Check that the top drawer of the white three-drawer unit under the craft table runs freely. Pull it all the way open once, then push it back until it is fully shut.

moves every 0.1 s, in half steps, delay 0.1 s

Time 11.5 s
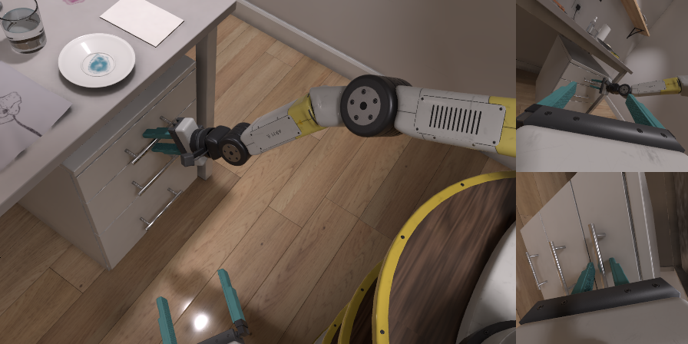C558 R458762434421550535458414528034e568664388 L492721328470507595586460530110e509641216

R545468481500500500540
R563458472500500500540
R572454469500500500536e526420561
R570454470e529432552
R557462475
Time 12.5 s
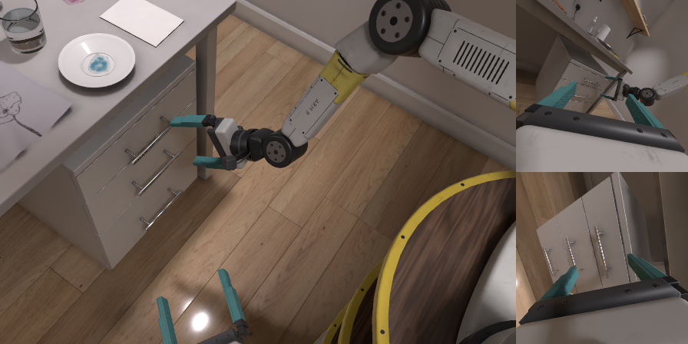C558 R481748424421550535458414528110e575636409 L492721328470507595586460530110e509641216

hold
hold
hold
hold
R501496498
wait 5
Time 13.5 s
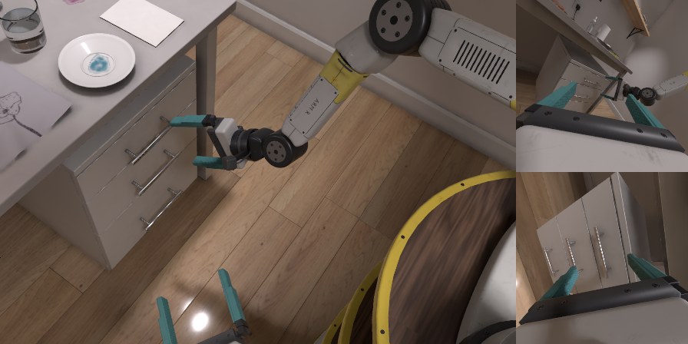C558 R481748424421550535458414528110e575636409 L492721328470507595586460530110e509641216

hold
hold
hold
hold
hold
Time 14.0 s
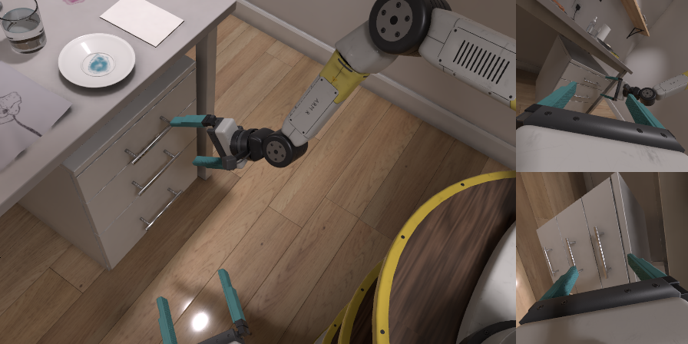C558 R481748424421550535458414528110e575636409 L492721328470507595586460530110e509641216

done
